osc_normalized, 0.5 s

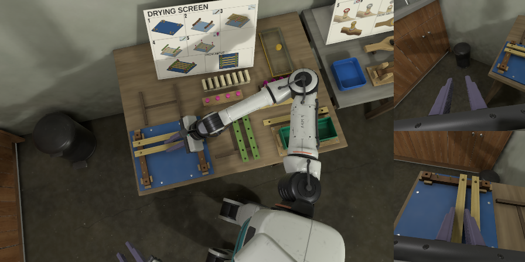R 479 -289 841, 57 34 -75, 52 -85 1, 22. L 475 95 975, 69 -25 -68, -34 -94 0, 31. Base. Camera 302 -119 1921, 8 -23 -97, -95 -31 -1

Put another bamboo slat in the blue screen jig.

[0.000, 0.000, 0.068, 0.000, 0.000, 0.000, 0.43, 0.000, 0.000, 0.000, 0.000, 0.000, 0.000, 0.52, 0.000, 0.000, 0.000]
